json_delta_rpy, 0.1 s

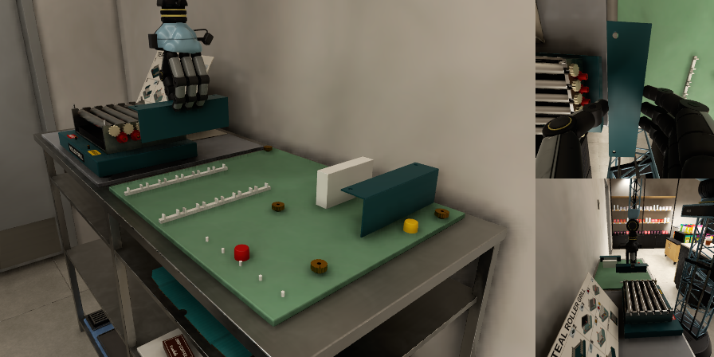R 550 -150 207, 0 0 -100, -36 -93 0, 51, tips 0 -38 176, 30 36 178, 0 36 178, -30 37 178. Base. Camera -227 -853 384, 81 47 -36, 50 -86 0

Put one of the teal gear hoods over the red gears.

{"arm": {"position": {"x": -2.4, "y": 22.7, "z": -3.6}, "grip": 0.24}}
